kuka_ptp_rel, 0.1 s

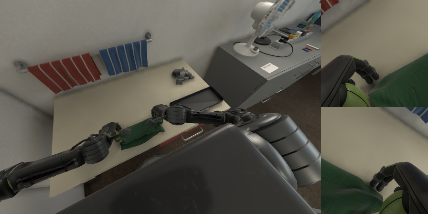R joints 14 44 -50 139 9 -85 68, 333 -129 802, 0 14 -99, 100 -1 0, 52, tips 15 13 124, 24 80 125, 6 80 125, -10 40 66, -21 39 60. L joints 54 42 -94 136 14 -86 98, 339 81 802, 0 -14 -99, -100 0 0, 52, tips 15 -13 124, 23 -81 126, 6 -80 125, -10 -40 66, -21 -39 59. Torso joints 394. Base. Head -26 57. Camera 84 -31 1349, 49 -23 -84, -44 -90 0

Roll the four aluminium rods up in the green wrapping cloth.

R: PTP_REL {A1 0.04, A2 0.10, A3 0.11, A4 0.09, A5 0.16, A6 -0.03, A7 -0.02}
R: GRIP(54.1)
R: SET_thumb({thumb_x -0.2, thumb_y -3.9, thumb_z 0.0})
R: SET_index({index_x 0.0, index_y 3.5, index_z 0.0})
R: SET_middle({middle_x 0.2, middle_y 3.6, middle_z 0.0})
L: PTP_REL {A1 0.24, A2 0.15, A3 0.25, A4 0.36, A5 0.42, A6 -0.23, A7 -0.11}
